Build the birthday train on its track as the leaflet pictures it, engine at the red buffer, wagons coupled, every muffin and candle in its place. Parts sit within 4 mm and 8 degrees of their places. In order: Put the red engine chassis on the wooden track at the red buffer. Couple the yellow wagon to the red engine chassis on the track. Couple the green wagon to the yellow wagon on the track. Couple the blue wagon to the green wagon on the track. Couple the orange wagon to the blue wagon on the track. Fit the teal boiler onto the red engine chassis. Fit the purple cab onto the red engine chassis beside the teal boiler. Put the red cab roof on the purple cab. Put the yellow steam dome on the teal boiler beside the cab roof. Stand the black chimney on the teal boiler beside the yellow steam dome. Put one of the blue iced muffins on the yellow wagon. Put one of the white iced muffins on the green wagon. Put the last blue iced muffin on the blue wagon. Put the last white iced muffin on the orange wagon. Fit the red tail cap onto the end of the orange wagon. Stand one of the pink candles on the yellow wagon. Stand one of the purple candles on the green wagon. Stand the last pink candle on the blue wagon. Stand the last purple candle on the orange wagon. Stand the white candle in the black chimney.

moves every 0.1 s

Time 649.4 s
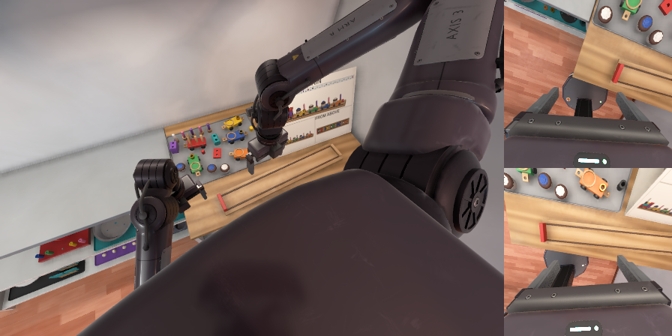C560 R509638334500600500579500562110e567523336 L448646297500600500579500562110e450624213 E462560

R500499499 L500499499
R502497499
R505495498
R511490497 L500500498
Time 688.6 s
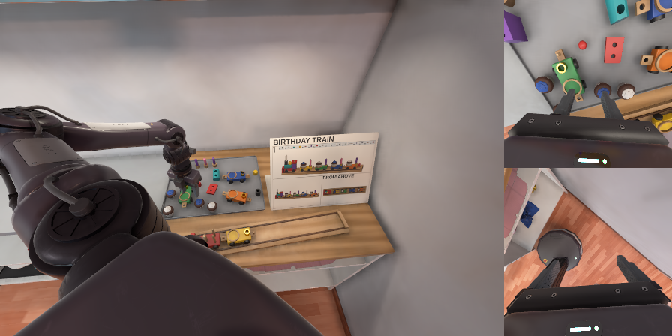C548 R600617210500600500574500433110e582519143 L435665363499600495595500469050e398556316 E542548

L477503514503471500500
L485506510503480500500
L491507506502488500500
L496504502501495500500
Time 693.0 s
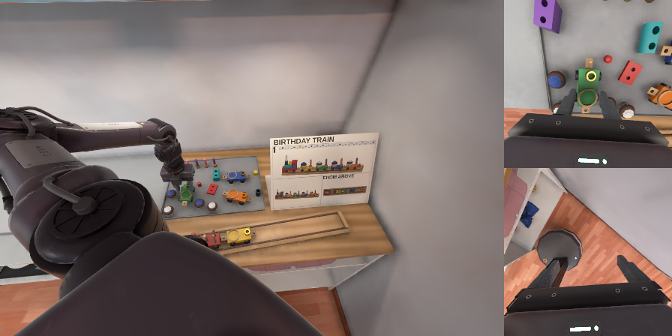C548 R600616210500600500574500433110e582519143 L428666368500600500600500506045e397555314 E542548

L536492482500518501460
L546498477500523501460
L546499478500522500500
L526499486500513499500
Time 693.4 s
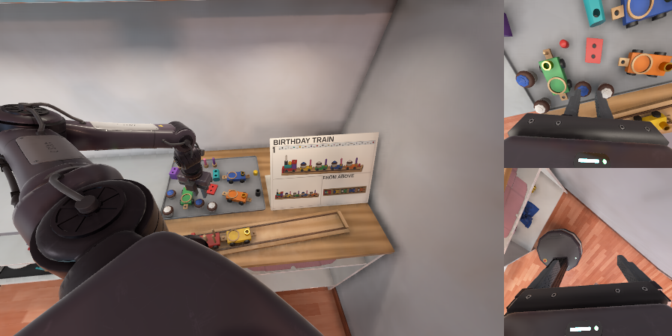C548 R600617210500600500574500433110e582519143 L448663359500600500596500473019e399555318 E542548

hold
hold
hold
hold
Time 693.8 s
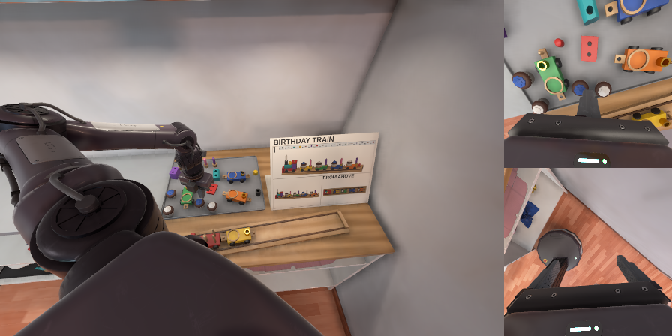C548 R600616210500600500574500433110e582519143 L448664359500600500596500472000e400555318 E542548

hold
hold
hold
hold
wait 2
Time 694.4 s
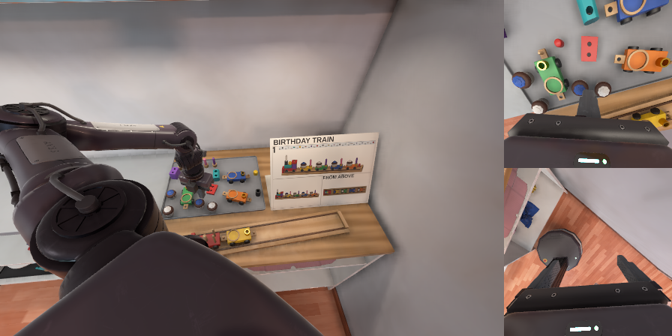C548 R600617210500600500574500433110e582519143 L448664359500600500596500472000e400555318 E542548

L495499501500498500540
L488499504500494500540
L478500508500489500540
L470501512500485500540
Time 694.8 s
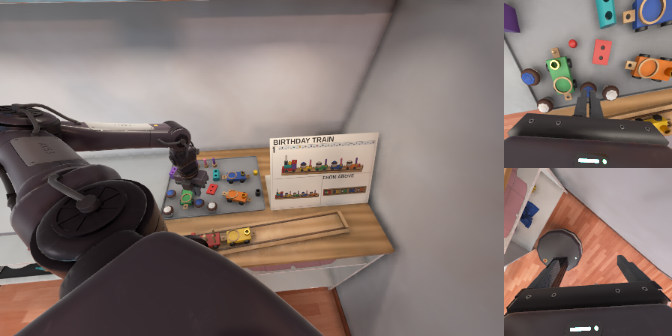C548 R600617210500600500574500433110e582519143 L441664362500600500599500484012e398555316 E542548

L466505514500482500540
L467509514500483501540
L475510510500487501528
L485508506501492500500
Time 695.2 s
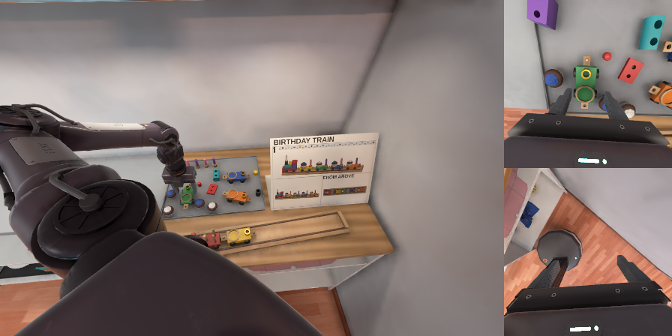C548 R600616210500600500574500433110e582519143 L429668367500600500600500507061e398554316 E542548

L493504502
L498501499500499500500
hold
hold
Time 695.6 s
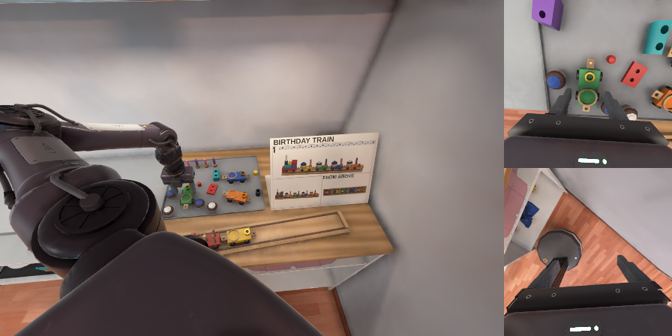C548 R600617210500600500574500433110e582519143 L428669367500600500600500508061e398555316 E542548

L500503499
L500508499
L500514499
L501518499
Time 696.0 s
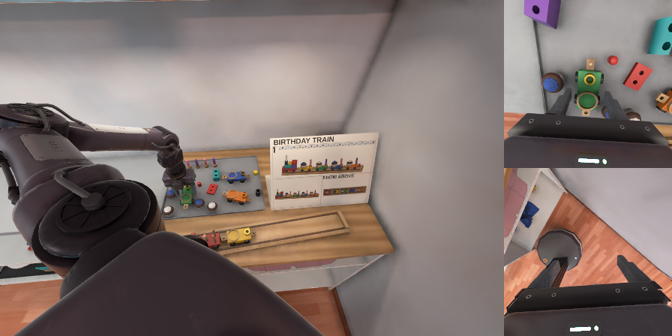C548 R600616210500600500574500433110e582519143 L428674367500600500600500508061e400555318 E542548

L500516499
L500510499
L500504498
hold
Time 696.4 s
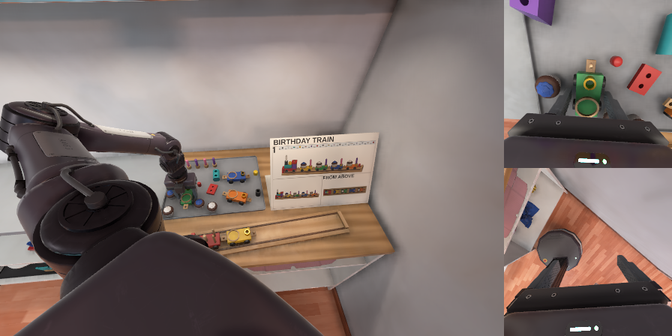C548 R600616210500600500574500433110e582519143 L428678367500600500600500508061e402556321 E542548

L500499499
L499499499500500500460
L500499499500500500460
L500499499500500500460
hold
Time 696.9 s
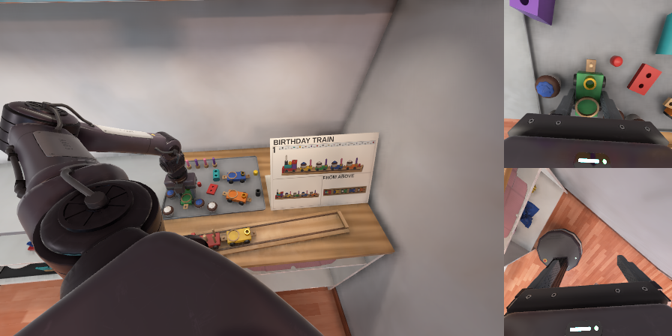C548 R600616210500600500574500433110e582519143 L428678367500600500600500508044e402556321 E542548

L500499499501500500460
L500499499501500500490
L500499499500500500490
L500499499500500500490
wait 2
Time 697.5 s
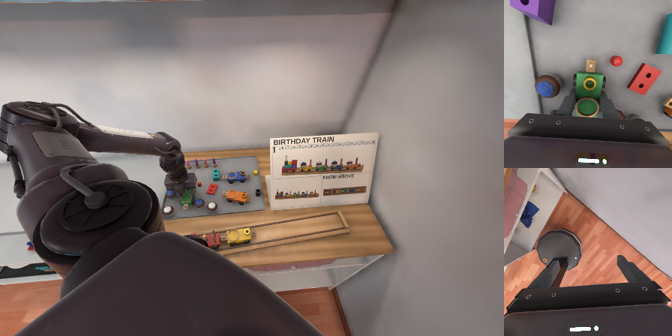C548 R600616210500600500574500433110e582519143 L428678367500600500600500508043e402556321 E542548

hold
hold
L500493499
L500485499
L500475499
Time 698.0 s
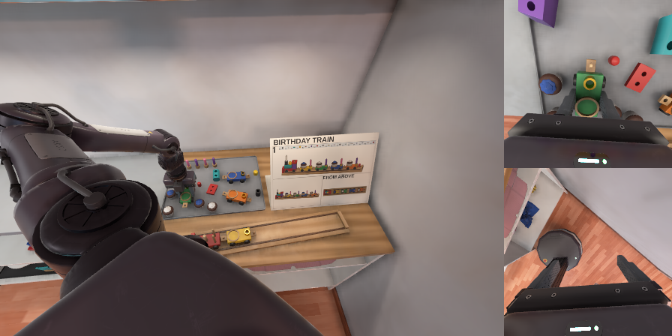C548 R600616210500600500574500433110e582519143 L428673367500600500600500508043e400555319 E542548

L502469498500501500500e490498485
L510473494500505500500e492501489
L519482490500509500500
L531491485500515500500
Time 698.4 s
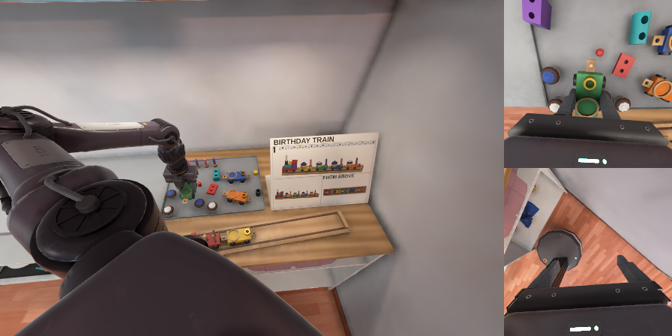C548 R600616210500600500574500433110e582519143 L432664365500600501600500501043e397555314 E542548

L542497480499521500500
L550499476499525500500
L555499473500528500500
L557499472500529500500
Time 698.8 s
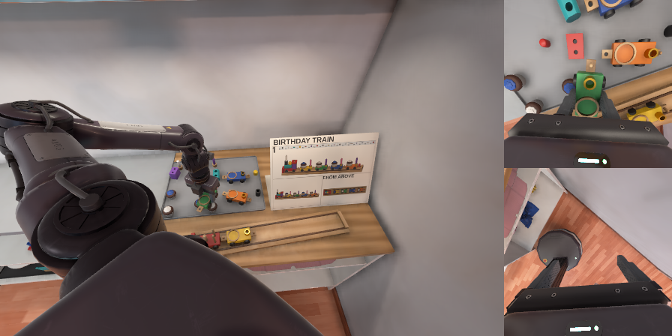C548 R600616210500600500574500433110e582519143 L456663354500600500591500459043e401555320 E542548

L557499471500529500500
L557499472500528500500
L556499472500528499500e539505531
L557499472500529499500
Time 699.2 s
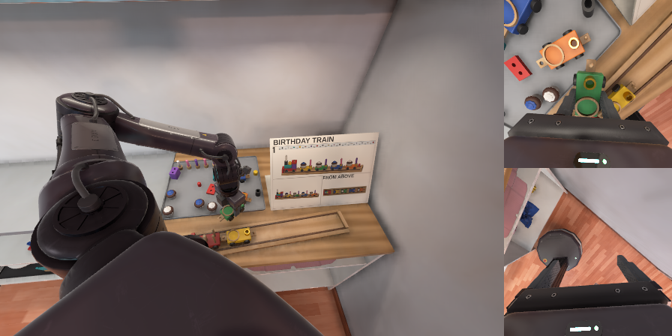C548 R600617210500600500574500433110e582519143 L482664342500600500565500424043e415558333 E542548

L556499474500528500500
L554500473500528500500
L551499475500526499500e555505519
L542499479500521499500
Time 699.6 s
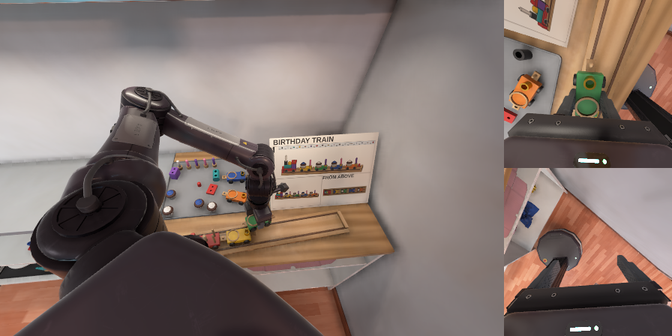C548 R600617209500600500574500433110e582519143 L503664332500600500534500406043e438560344 E542548

L531499484500516500500
L518500490500510500500
L509502495500505499500
L503509498
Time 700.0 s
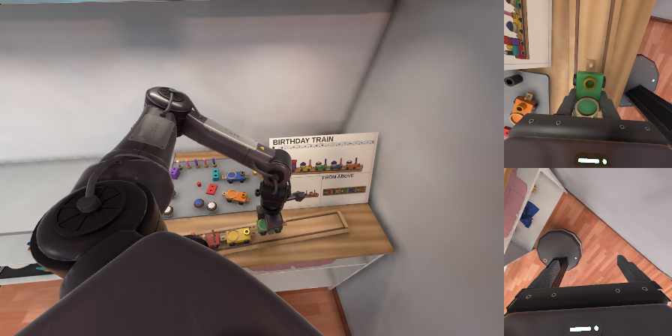C548 R600617209500600500574500433110e581519143 L513664327500600500517500401043e449561346 E542548

L499515499
L499514500500500500500
L500510500
L499505500
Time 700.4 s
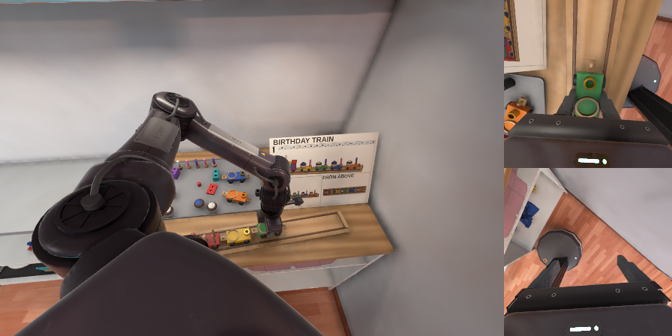C548 R600617209500600500574500433110e581519143 L513670327500600500517500401043e451564346 E542548

hold
hold
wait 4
L499500500
hold
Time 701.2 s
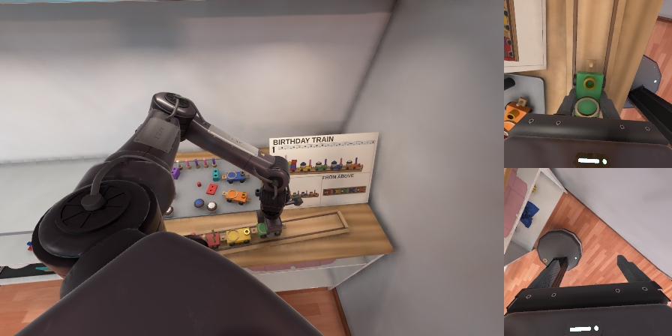C548 R600617209500600500574500433110e581519143 L512671328500600500517500401043e450565346 E542548

hold
hold
L499499500
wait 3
L499500499
L499502499
L499504499
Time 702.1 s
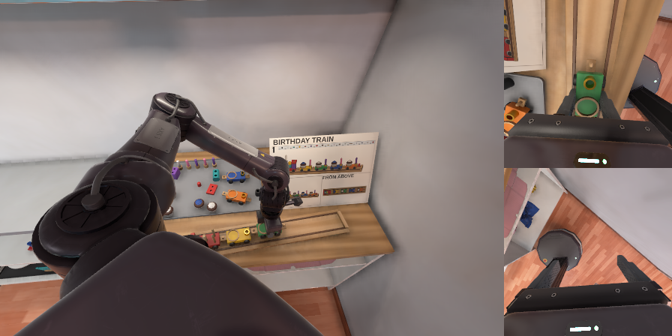C548 R600617209500600500574500433110e581519143 L512671328500600500517500401043e450565346 E542548

L499505500
L499504500
L499504500
L499504500
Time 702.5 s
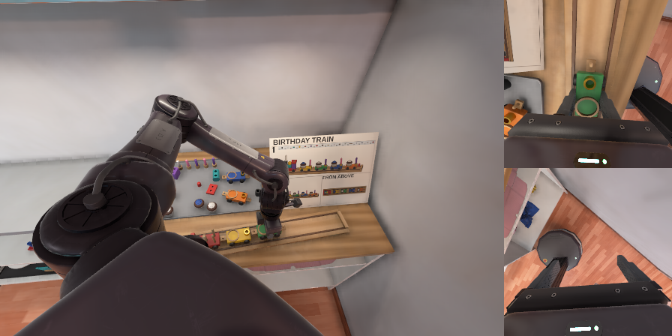C548 R600617209500600500574500433110e581519143 L512674328500600500517500401043e451566346 E542548

L499504500
L499504499
L499504499
L499503499
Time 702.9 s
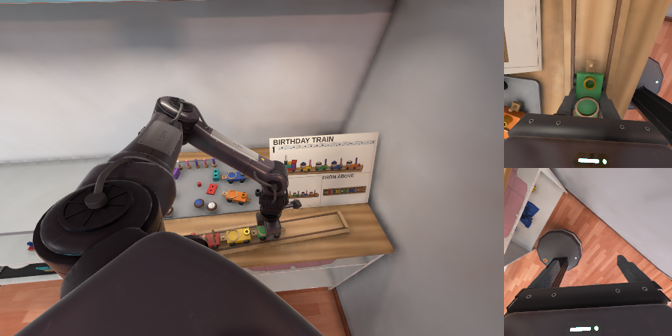C548 R600617209500600500574500433110e581519143 L512676328500600500517500401043e451567346 E542548

hold
hold
L499500500500501500512
hold
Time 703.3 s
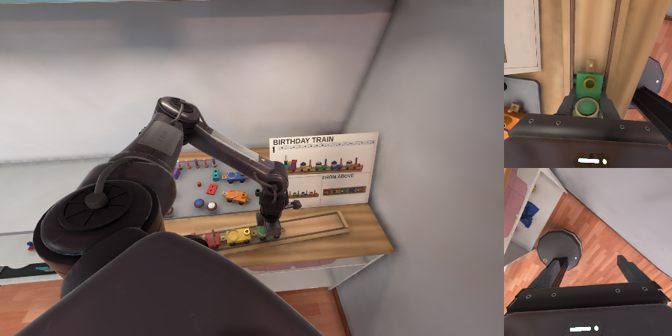C548 R600617209500600500574500433110e581519143 L512676327500600500516500401043e452567346 E542548

hold
hold
hold
hold
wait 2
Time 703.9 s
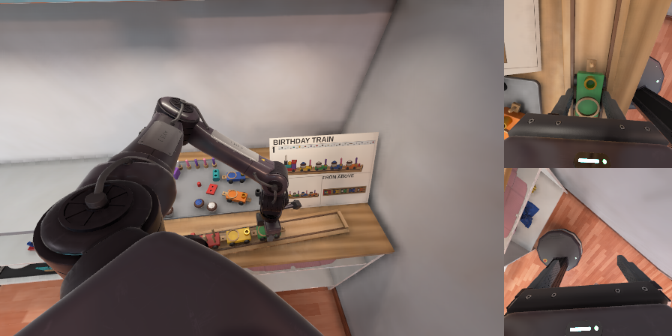C548 R600617209500600500574500433110e581519143 L512676328500600500516500401055e452567346 E542548

L499492500e501494501
L499485500
L499482500
L499484501500500500506
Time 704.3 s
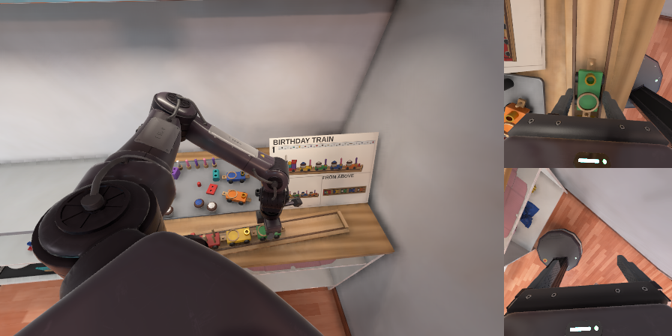C548 R600617209500600500574500433110e581519143 L512672328500600500516500401055e450564346 E542548

L495490508
L490496518
L483499532500501500500
L477500544
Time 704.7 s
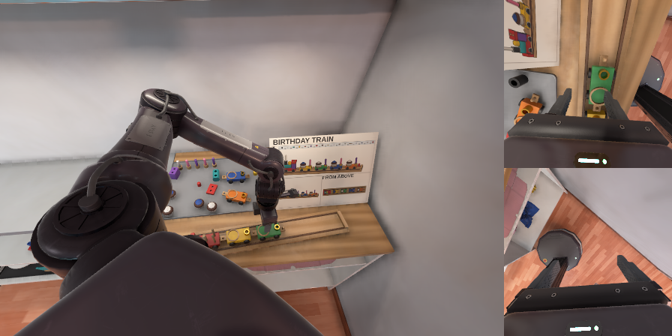C548 R600617209500600500574500433110e581519143 L508668336500600500515500401061e444562346 E542548

L472500553500501500500e478490496
L470500558500502500500
L470499559
L470499559501502500500
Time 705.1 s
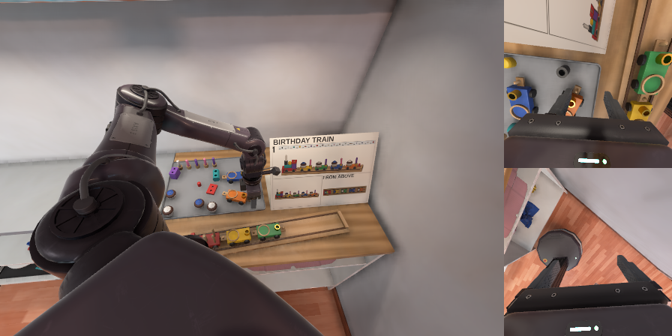C548 R600616209500600500574500433110e582519143 L497668357500600500513500401061e436559344 E542548

L470499559
L470500558500501500500
L473500551500501500500e511498503
L478499542501501500500
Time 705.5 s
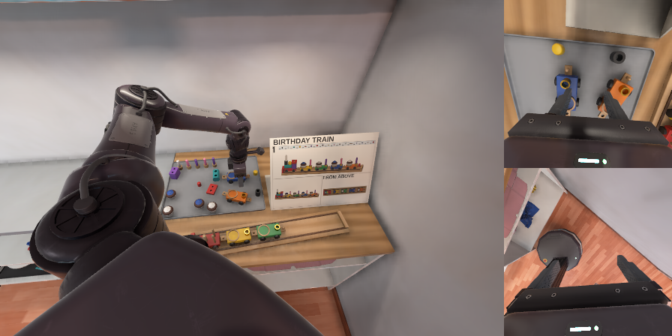C548 R600616209500600500574500433110e582519143 L483669386500600499511499401061e437559344 E542548

L486498529501501500500
L491500516
L496500507
L498499501
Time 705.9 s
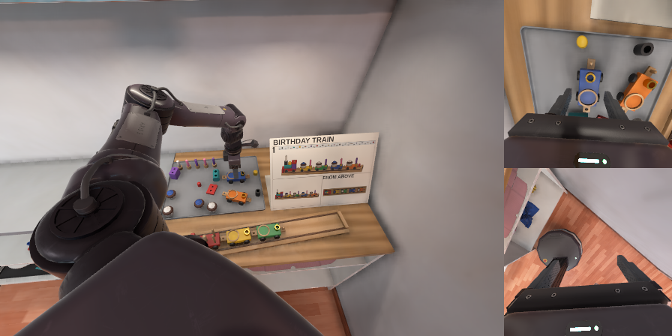C548 R600617209500600500574500433110e581519143 L479669395500600500510500400061e440559344 E542548

hold
hold
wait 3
L500499498
hold
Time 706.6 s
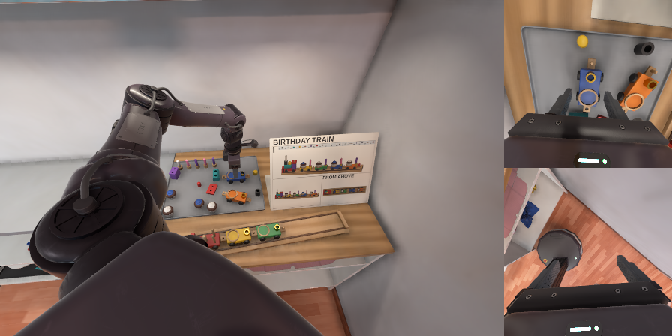C548 R600617209500600500574500433110e582519143 L479669395500600500510500401061e440559344 E542548

hold
hold
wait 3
L499503498
L499508498500501500500
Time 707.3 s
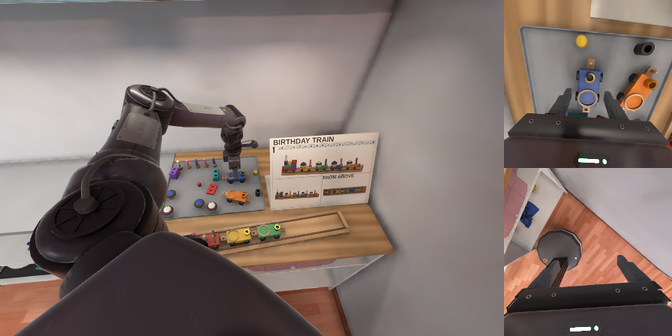C548 R600617209500600500574500433110e582519143 L479670394500600500510500400061e440560344 E542548

L499515498
L500519498
L500516499
L500510500
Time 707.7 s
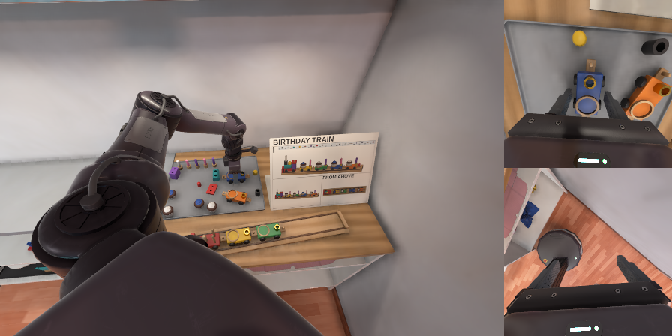C548 R600617209500600500574500433110e581519143 L478677394500600500509500400061e442563345 E542548

L500504499
hold
hold
L499499499501500500460
